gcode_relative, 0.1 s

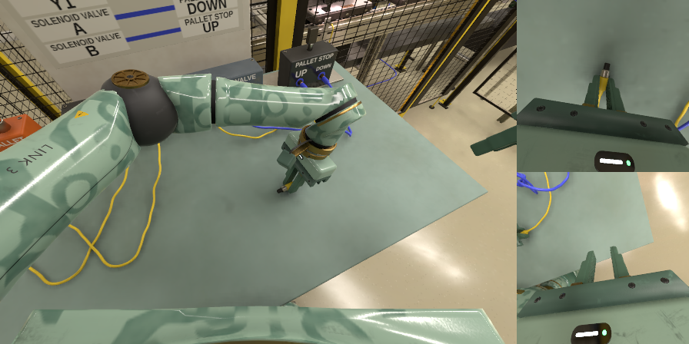R 385 -384 184, 26 8 -96, 26 -97 -1, 28. L 408 -78 14, -12 24 -96, 89 46 0, 13. Base. Head 0 57. Camera 158 0 455, 54 0 -84, 0 -100 0

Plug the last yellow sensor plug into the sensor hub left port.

T2 G91 G1 X0.0 Y0.0 Z7.5 A0.0 B0.0 C0.0 S0.3
